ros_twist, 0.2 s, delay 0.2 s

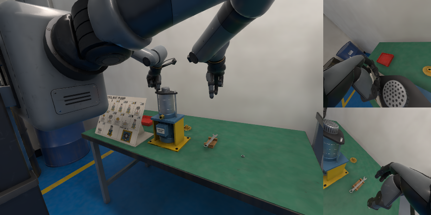R 554 -258 320, 0 0 -100, 97 26 0, 62, tips 17 8 123, 27 86 125, 6 86 125, -13 41 66. L 566 77 314, 2 -1 -100, -43 -90 0, 0, tips 16 -34 107, 25 -57 109, 6 -45 64, -14 -43 57. Base. Camera -95 -498 456, 74 61 -27, 62 -78 -8

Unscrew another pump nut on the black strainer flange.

right_twist: {linear: {x: 0.000, y: 0.000, z: 0.000}, angular: {x: 0.00, y: 0.00, z: 0.00}}
right_gripper: {position: 0.062}
right_thumb: {thumb_x: 0.000, thumb_y: 0.000, thumb_z: 0.000}
right_index: {index_x: 0.000, index_y: 0.000, index_z: 0.000}
right_middle: {middle_x: 0.000, middle_y: 0.000, middle_z: 0.000}
right_ring: {ring_x: 0.000, ring_y: 0.000, ring_z: 0.000}
left_twist: {linear: {x: 0.011, y: 0.008, z: 0.002}, angular: {x: 0.00, y: -0.01, z: -1.76}}
left_gripper: {position: 0.004}
left_thumb: {thumb_x: -0.001, thumb_y: 0.014, thumb_z: 0.000}
left_index: {index_x: 0.000, index_y: -0.015, index_z: 0.001}
left_middle: {middle_x: 0.000, middle_y: 0.000, middle_z: 0.000}
left_ring: {ring_x: 0.000, ring_y: 0.000, ring_z: 0.000}
cmd_vel: {linear: {x: 0.000, y: 0.000}, angular: {z: 0.00}}
